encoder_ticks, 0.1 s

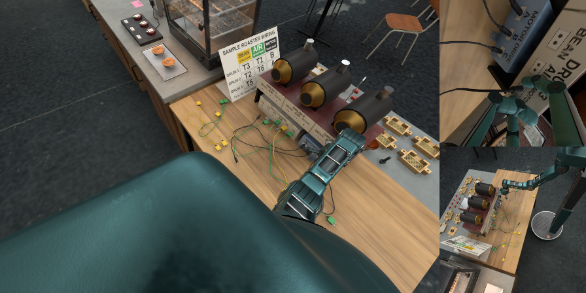R joints -14 36 64 0 -98 8, 662 129 149, 67 7 -74, 74 8 67, 38, tips 0 29 104, 23 13 151, -23 13 151. Torso joints 835. Base. Head 61 60. Camera 63 58 852, 24 43 -87, 87 -49 0
1889,2463,2776,2044,929,2139,38,0,29,104,23,13,151,-23,13,151,835,0,0,2048,2738,2734

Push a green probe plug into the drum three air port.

1889,2462,2775,2044,929,2140,42,0,29,106,25,15,153,-25,15,153,835,0,0,2048,2738,2734
